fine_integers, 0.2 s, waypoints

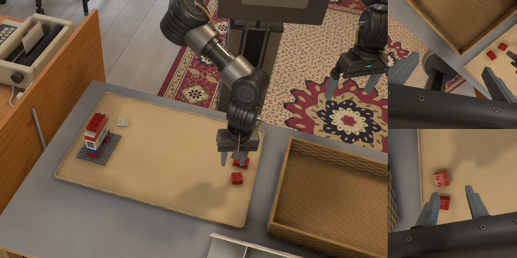R 596 -116 92, 0 0 -100, 11 -99 0, 44. L 527 161 333, 0 0 -100, 31 -95 0, 110. Camera 1373 -275 1087, -67 3 -74, -3 100 7
59553,-11571,9209,31349,1672,-68,4434,52745,16130,33327,31020,4860,13,11000

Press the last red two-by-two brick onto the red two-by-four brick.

60084,-9156,5609,31368,1789,24,4434,52710,16155,33388,31016,4862,8,11000
